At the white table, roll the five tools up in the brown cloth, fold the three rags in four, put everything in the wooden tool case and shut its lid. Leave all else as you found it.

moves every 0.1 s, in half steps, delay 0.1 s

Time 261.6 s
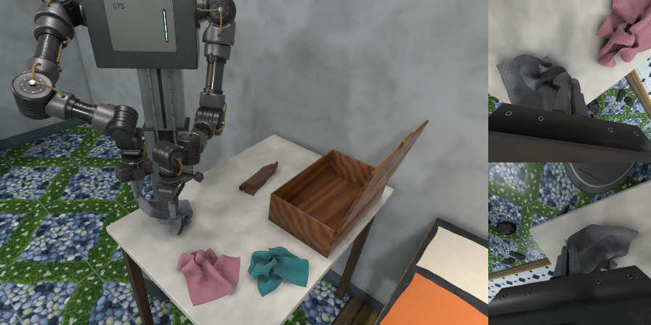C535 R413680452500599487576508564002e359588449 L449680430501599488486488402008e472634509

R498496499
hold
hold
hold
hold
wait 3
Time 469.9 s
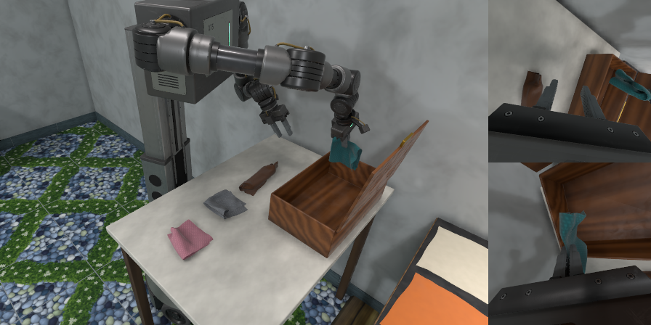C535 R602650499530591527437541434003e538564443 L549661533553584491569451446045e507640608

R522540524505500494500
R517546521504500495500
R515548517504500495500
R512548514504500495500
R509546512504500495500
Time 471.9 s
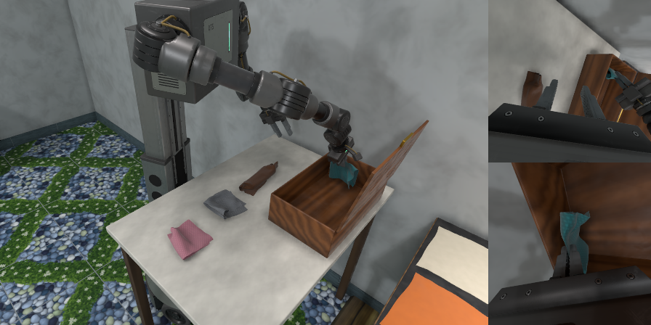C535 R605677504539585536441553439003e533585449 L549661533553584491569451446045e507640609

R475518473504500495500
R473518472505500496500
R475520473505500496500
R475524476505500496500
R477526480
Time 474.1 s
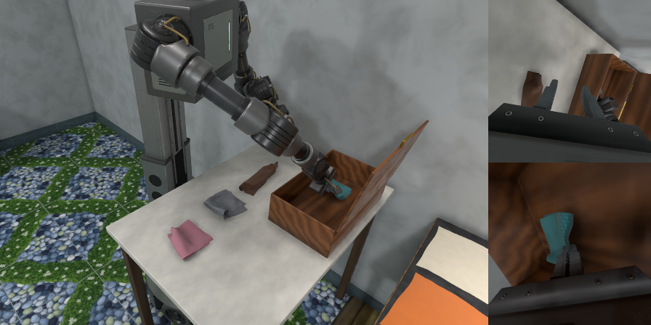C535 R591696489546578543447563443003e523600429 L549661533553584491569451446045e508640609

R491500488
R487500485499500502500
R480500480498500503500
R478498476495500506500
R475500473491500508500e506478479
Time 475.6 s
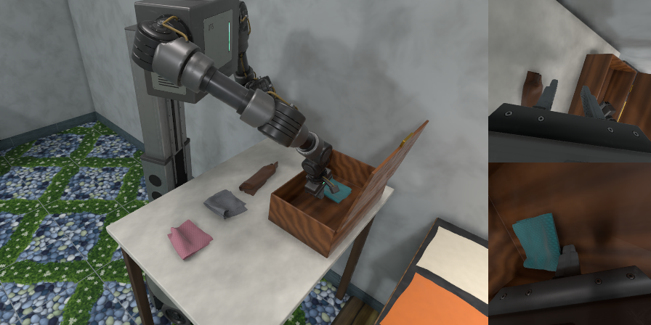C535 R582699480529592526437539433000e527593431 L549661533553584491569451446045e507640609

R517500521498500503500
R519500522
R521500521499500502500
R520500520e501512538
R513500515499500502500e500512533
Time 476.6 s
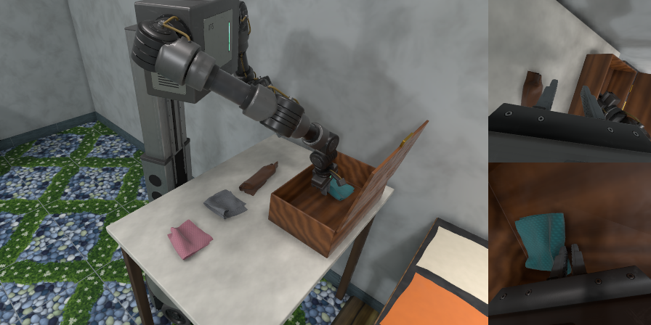C535 R588698487526594522435534432008e529595444 L549661533553584491569451446045e507640609

R485460481498502503500
R482448481496502505505
R480436480495502506500
R480426477494502508505
R478420476494504508500
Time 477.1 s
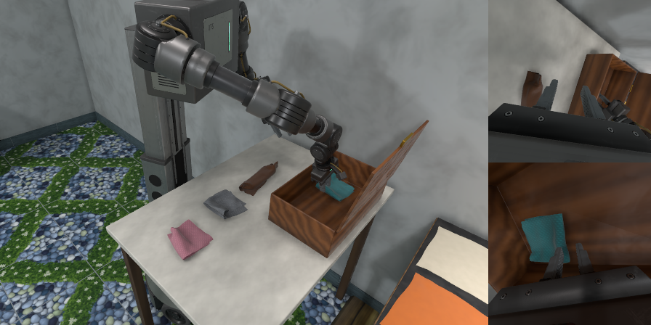C535 R585687482523595520433530432025e531586434 L549661533553584491569451446045e507640609

R475420473494506508505
R465424473494508508500
R456426472494512511505
R454434475494514511500e500448467
R456446479496514509500e499454474
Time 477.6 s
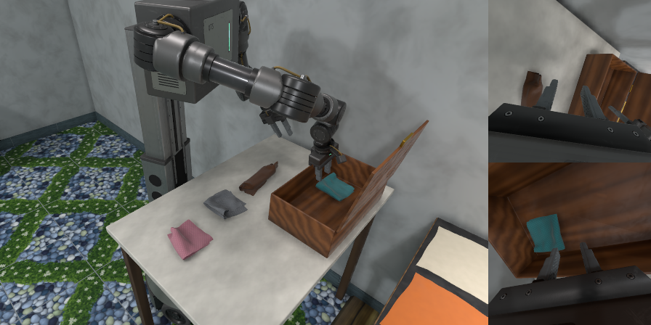C535 R577668476518597513428522435040e532572423 L549661533553584491569451446045e507640609

R470468487498510506500
hold
hold
hold
hold
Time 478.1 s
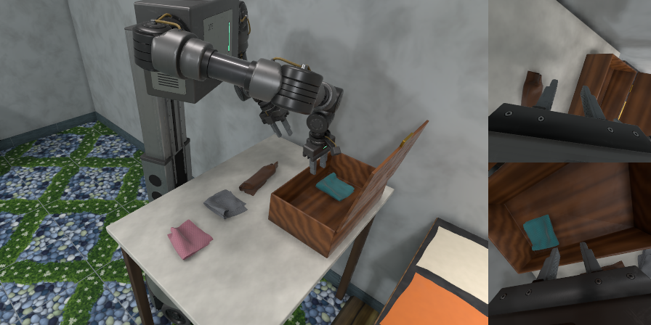C535 R571661473515598511422518440040e532566419 L549661533553584491569451446045e507640609

R472500481499508502503
R440500460498516503505
R415500440499522504500
R405498433499526504500
R399500431498528506500
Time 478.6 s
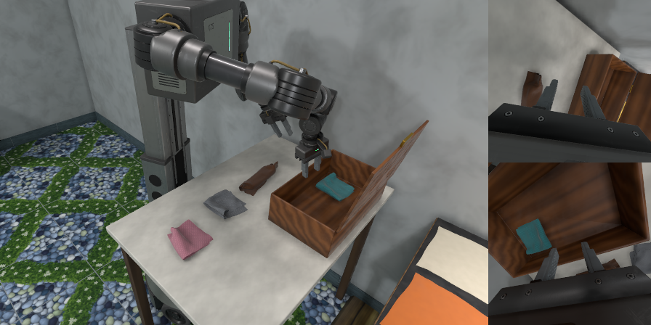C535 R562661467514599508417516447045e528566411 L549661533553584491569451446045e507640609

R398500432498530506505e458498430
R400500439498530506500
R406500446500532507500
R410504456500534507500
R414508465500534507505
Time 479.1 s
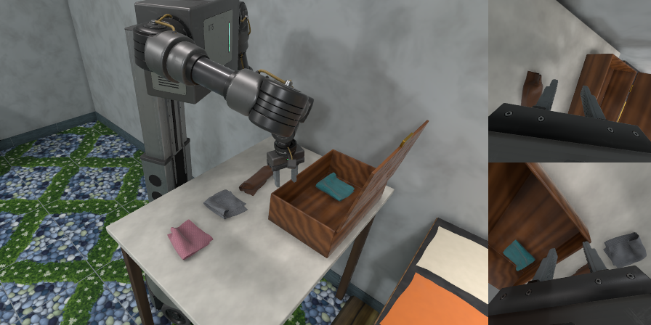C535 R537661451512599504406512469050e517566394 L549661533553584491569451446045e507640609

R415514470500536507500
R415522476498538509500
R416528481498540509500
R415534486500540507505e480534490
R417538487500540507500
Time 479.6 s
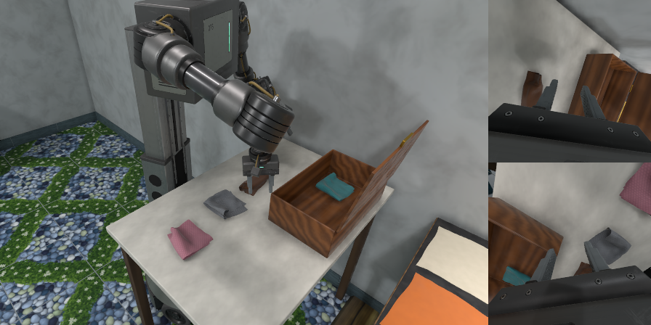C535 R514666444506600501400506504060e509573387 L549661533553584491569451446045e507640609

R417542490500542507500
R422542493500540507500
R426544494501540506505
R432544496502536504500
R437544497500534503500
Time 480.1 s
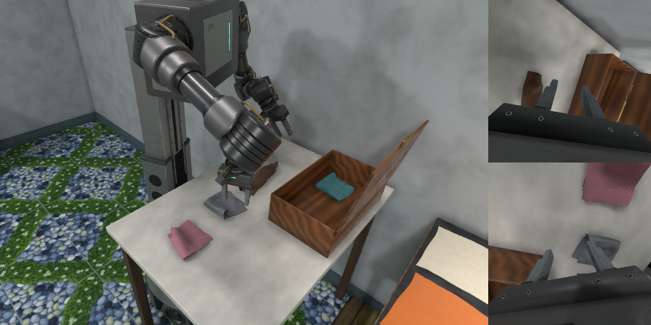C535 R495676442501600500407501538065e501586385 L549661533553584491569451446045e507640609

R443546499499532502500
R447550500499530502500
R450554502500530500500
R453556502500528500500e444548490
R459552501500524500500e449540491
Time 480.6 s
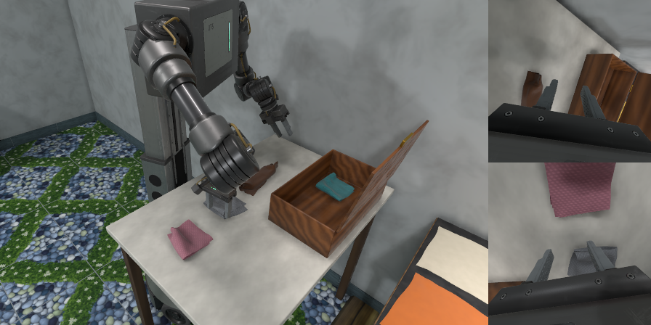C535 R483687442499600499419500559065e493596384 L549661533553584491569451446045e507640609

R467542500500518500500e458530493
R482524501501512498500
hold
hold
hold
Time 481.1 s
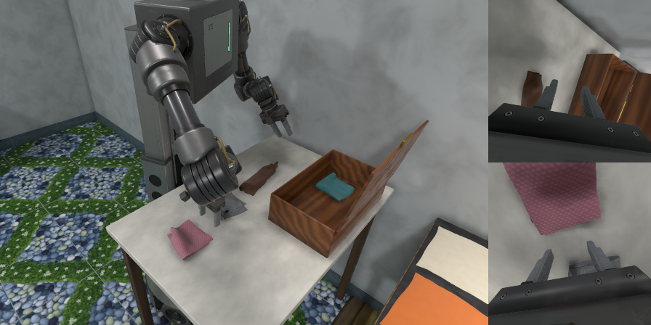C535 R476696442500600500428500570065e484603382 L549661533553584491569451446045e507640609

R500500500
hold
R497512500
R494522501
R493530500
R494530495
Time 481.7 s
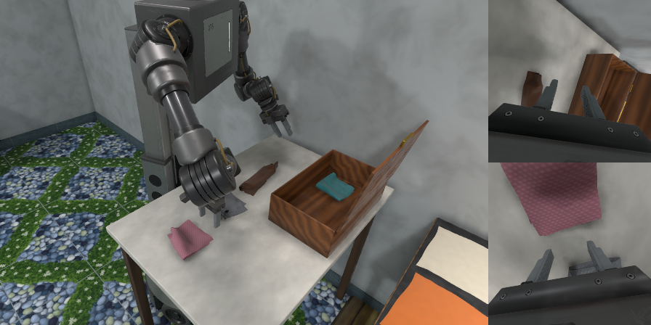C535 R475698442500600500428500569065e481605382 L549661533553584491569451446045e507640609

R490524493
R490516490
R487510487
R485506486
R485502486
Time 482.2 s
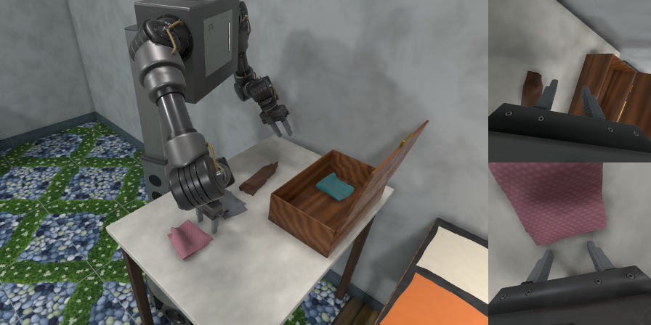C535 R473703440500600500428500569065e476606380 L549661533553584491569451446045e507640609

R485500483
R485498483
R483498482
R483500482
R482500481
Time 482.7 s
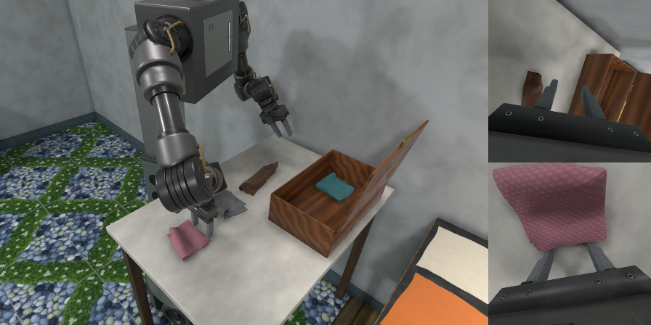C535 R470703436500600500428500569065e470604376 L549661533553584491569451446045e507640609

R482500481e459492484
R482500481e455494483
R480500480
R480500480
R482498481
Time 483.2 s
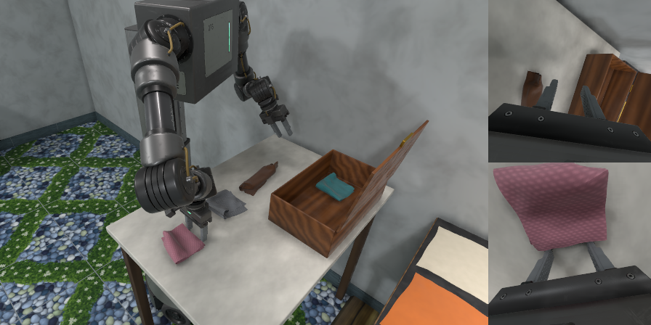C535 R465703431500600500428500569065e459601372 L549661533553584491569451446045e507640609

R482500481
R480500480
R480500480
R480500480
R482500481
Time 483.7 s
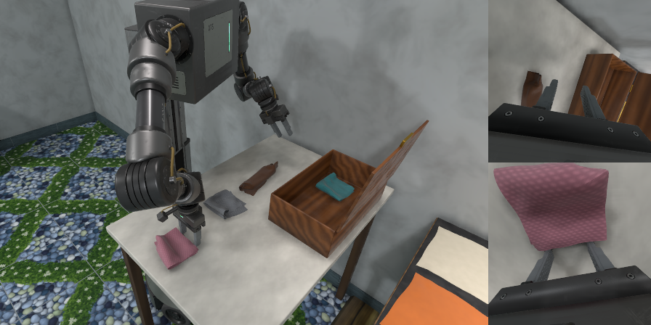C535 R460703426500600500428500569065e452598369 L549661533553584491569451446045e507640609

R482500481
R482498481
R482498481
R482500481
R483500482
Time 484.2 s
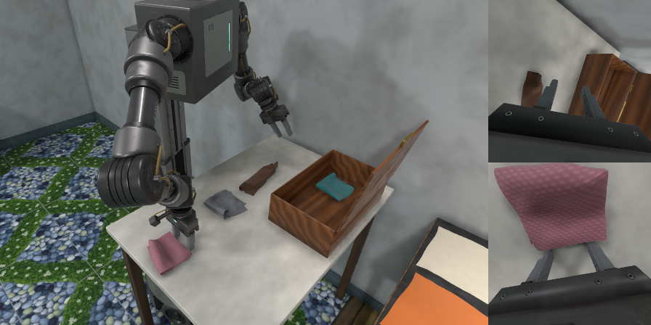C535 R455703421500600500428500569065e445594367 L549661533553584491569451446045e507640609

R485500483
R485500483
R485500486
R487500487
R487500487
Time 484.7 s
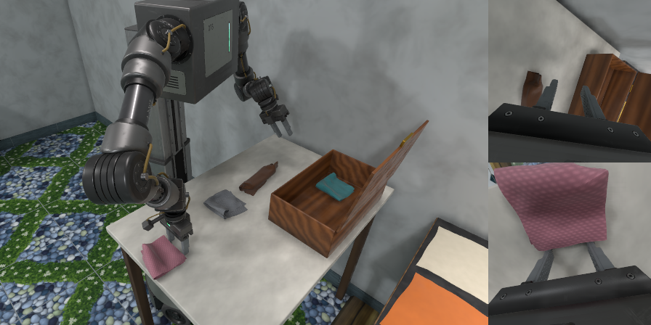C535 R452703418500600500428500569065e441592366 L549661533553584491569451446045e507640609

R487500487
R490500490e478494499
R492500491e480494500
R492500491
hold
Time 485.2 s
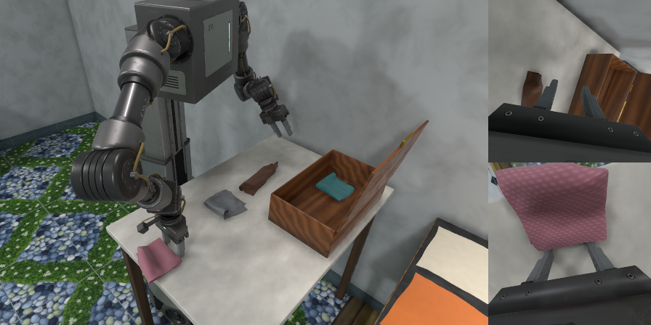C535 R449703415500600500428500569065e437590365 L549661533553584491569451446045e507640609

hold
hold
R494498495
R488498489
R488498489
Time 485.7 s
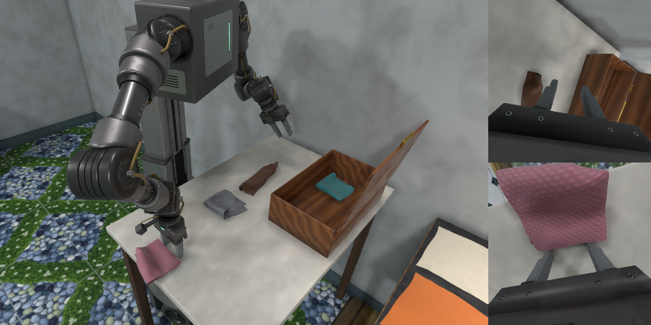C535 R448703414500600500428500569065e436590365 L549661533553584491569451446045e507640609

R495494496
R502480501500498500500
R505466504501494498500
R503450502504488495500
R498440499508482493500
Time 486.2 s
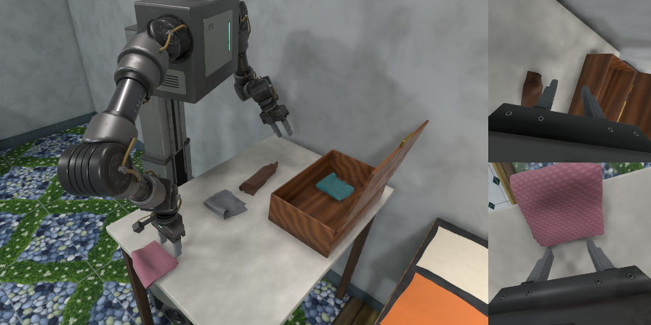C535 R448699413501600500426500568065e433586364 L549661533553584491569451446045e507640609

R497444498509478492500
R495458496507476490500
R493472492507476488500
R490478487507476488503
R485482483508476486500
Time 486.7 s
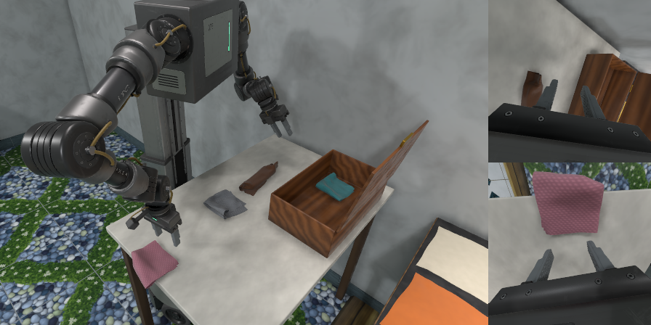C535 R446688412508599507415503552065e423574362 L549661533553584491569451446045e507640609

R480484480509476484500
R477486477508476483500
R475486473506476482500
R475488473506476479500
R473490472506476479500
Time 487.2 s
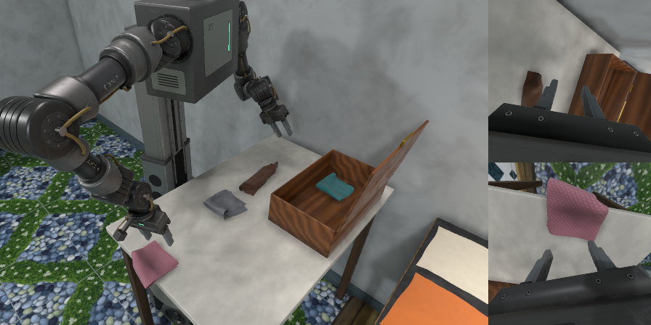C535 R441684406519597516407512534068e413564363 L549661533553584491569451446045e507640609

R473492472505476481500
R475492473505476481503
R475494476505476481500
R477496477503476480500
R480500480500476480500
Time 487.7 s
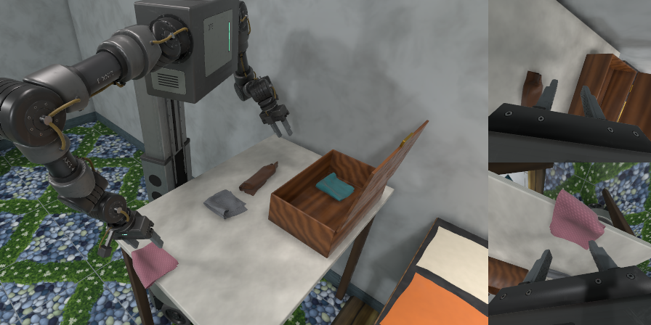C535 R434682399532591526405529513071e408558364 L549661533553584491569451446045e507640609

R482502481500474480500
R483502482499474479500
R483502482497474478503
R483504482495474476500
R483506482495474476500
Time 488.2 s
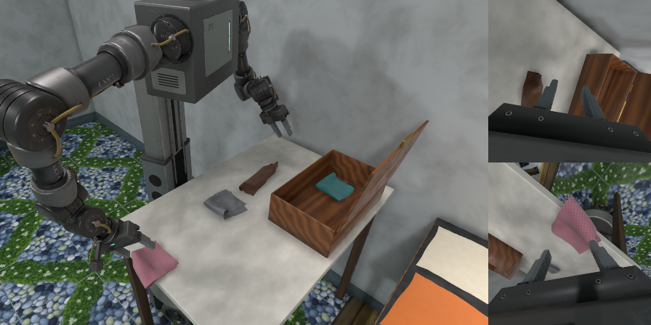C535 R430682395540586532410544494074e409559364 L549661533553584491569451446045e507640609

R483508482495476474500
R483508482495476474503
R485510483495476474500e506542505
R485510483495476476500e500544507
R485510486497478478500e497546510
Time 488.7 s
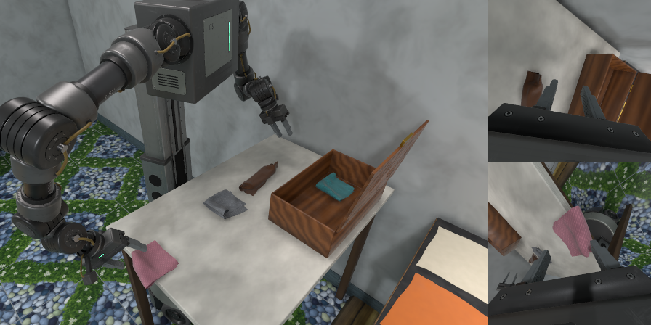C535 R427684391550577538426562474077e411568365 L549661533553584491569451446045e507640609

R488510486497478478503
R490512490499480479500
R493512490500482480500
R492516491503482482500
R490522493505482484500
